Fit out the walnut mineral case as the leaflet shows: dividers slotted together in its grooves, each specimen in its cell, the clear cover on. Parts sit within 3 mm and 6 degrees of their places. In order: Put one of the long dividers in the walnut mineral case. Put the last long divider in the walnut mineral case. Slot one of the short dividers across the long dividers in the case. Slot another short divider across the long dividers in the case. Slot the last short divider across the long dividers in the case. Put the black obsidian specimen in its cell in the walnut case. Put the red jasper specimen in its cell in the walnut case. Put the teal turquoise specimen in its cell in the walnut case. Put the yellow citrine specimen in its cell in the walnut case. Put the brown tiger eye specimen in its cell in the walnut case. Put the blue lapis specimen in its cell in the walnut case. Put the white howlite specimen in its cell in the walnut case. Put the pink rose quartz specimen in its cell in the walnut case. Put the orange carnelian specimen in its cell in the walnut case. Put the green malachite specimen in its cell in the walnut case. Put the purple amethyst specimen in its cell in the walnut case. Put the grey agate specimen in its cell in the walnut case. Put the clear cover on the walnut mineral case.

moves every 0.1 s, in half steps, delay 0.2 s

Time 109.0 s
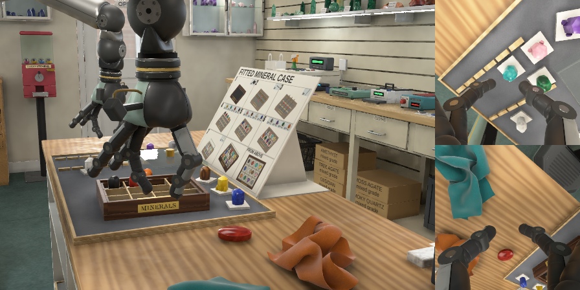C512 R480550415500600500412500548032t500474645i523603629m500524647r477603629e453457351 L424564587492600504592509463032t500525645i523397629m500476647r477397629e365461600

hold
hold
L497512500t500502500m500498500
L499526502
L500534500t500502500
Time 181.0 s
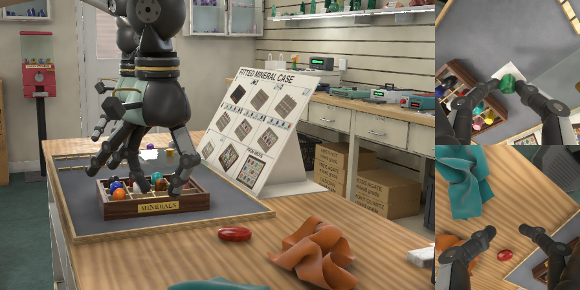C512 R479549415499600500412499548031t500475645i523603629m500524646r477603629e454461349 L451557527497600492542508591018t500518645i523397629m500482648r477397629e401461582

L525498398e565500432
L526498401500504500500e562498426
L527498399e558502424
L527498399498502499500e552504422
L525500405498502499500
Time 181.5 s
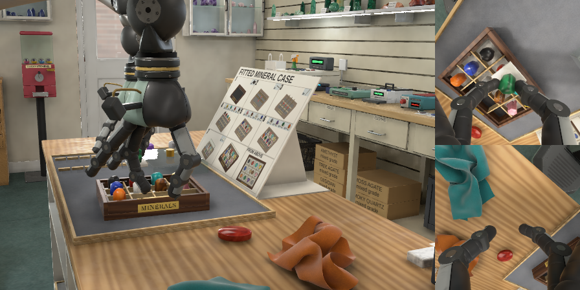C512 R479549414499600500412499548031t500475645i523603629m500524646r477603629e454461349 L459557498496600492544509590018t500518645i523397629m500482648r477397629e419462563

L521504413
L515516438498502499500
L508526466
L501528486
L497522498
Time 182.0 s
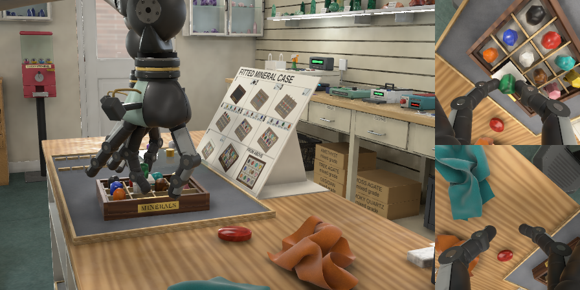C512 R479550414499600500412499548031t500475645i523603629m500524646r477603629e454461350 L464561481496600491545509589018t500518645i523397629m500482648r477397629e428465546

L498512503
hold
hold
hold
hold
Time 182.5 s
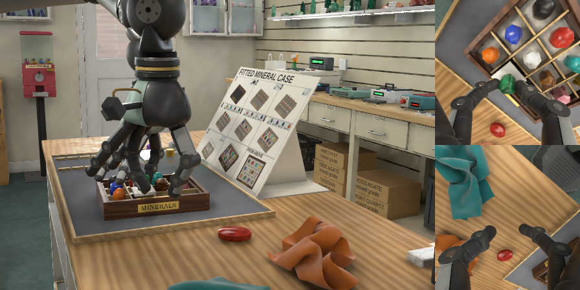C512 R479549414499600500412499548031t500475645i523603629m500524646r477603629e454461350 L464564480496600491545510589018t500518645i523397629m500482648r477397629e428467546

hold
hold
L496496502
hold
L496498502
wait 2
L498504503
L496508505
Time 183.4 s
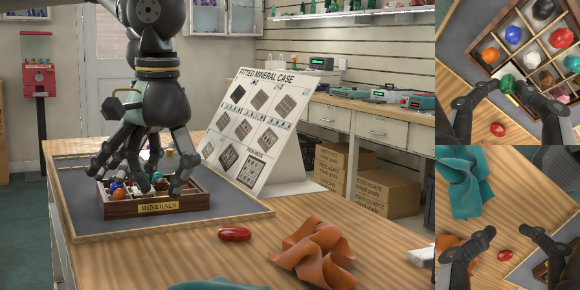C512 R479549414499600500412499548031t500475645i523603629m500524646r477603629e454461350 L464564480496600491545510589018t500518645i523397629m500482648r477397629e428467546

L496510505
L496512502
L497516500
L497520500
L497518500
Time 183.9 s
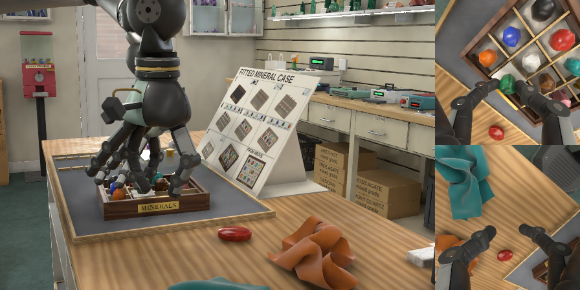C512 R479549414499600500412499548031t500475645i523603629m500524646r477603629e454461350 L464567481496600491545510589018t500518645i523397629m500482648r477397629e429470546

L497512500
L499506502
hold
hold
Lt500500499m500504499
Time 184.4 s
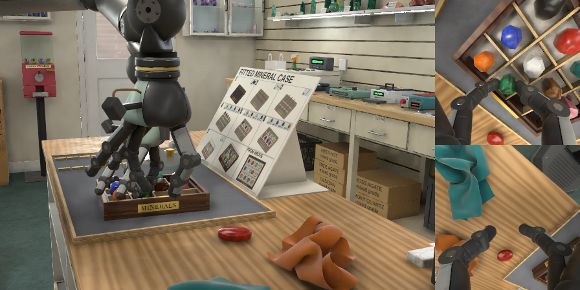C512 R479549414499600500412499548031t500475645i523603629m500524646r477603629e454461350 L464571481496600491545510589018t500518645i523397629m500482648r477397629e429472546

L497498500t500500499m500501500
Lt500499500m500501500
Lt500499500m500499500
Lt500499500
L496496502t500501500m500499500
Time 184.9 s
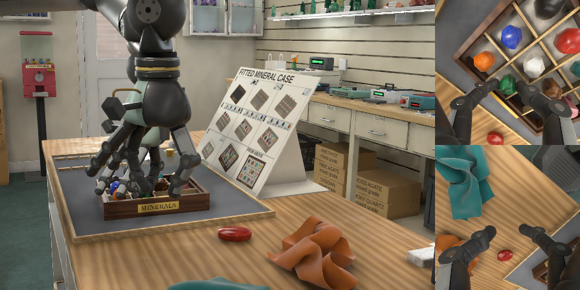C512 R479550414499600500412499548031t500475645i523603629m500524646r477603629e454461350 L464571481496600491545510589021t500520645i523397629m500481649r477397629e429472546

L498484503t500503500m500497500
L498468506500502500500t500507500m500494499
L496458525500512500500m500495498e489464514
L492458547500524500500t500503499m500498498
L488472574500538500500m500500499
